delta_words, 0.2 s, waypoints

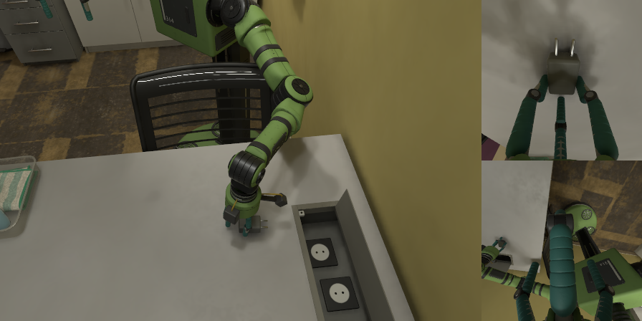R -403 403 804, 0 100 0, -78 0 63, 102. L -24 808 461, -9 100 0, 50 5 -86, 46. Camera 1578, -2 77 64, 100 3 0

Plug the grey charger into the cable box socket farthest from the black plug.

R right 0 open 1 L left 1 close 10
